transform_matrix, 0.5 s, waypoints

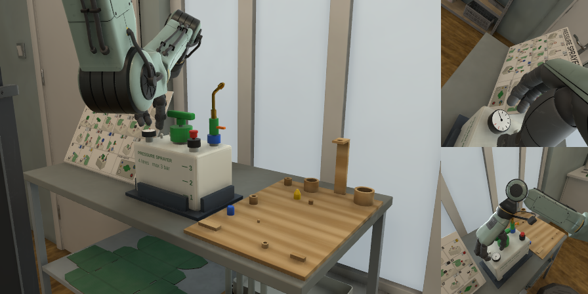R 42 529 205, 0 2 -100, -73 68 1, 47, tips 19 23 149, 31 89 150, 8 89 150, -13 49 79. Base. Camera 301 -458 385, -7 97 -24, 100 7 -1
matrix: -0.683 -0.730 -0.002 0.042 -0.730 0.683 0.016 0.529 -0.011 0.012 -1.000 0.205; gripper: 0.047; thumb: 0.019 0.023 0.149; index: 0.031 0.089 0.150; middle: 0.008 0.089 0.150; ring: -0.013 0.049 0.079
base: 0.000 0.000 0.000

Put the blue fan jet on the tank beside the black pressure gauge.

matrix: -0.702 -0.712 0.000 0.055 -0.712 0.702 0.018 0.486 -0.012 0.013 -1.000 0.219; gripper: 0.033; thumb: 0.019 0.031 0.149; index: 0.031 0.082 0.150; middle: 0.008 0.081 0.150; ring: -0.013 0.049 0.080
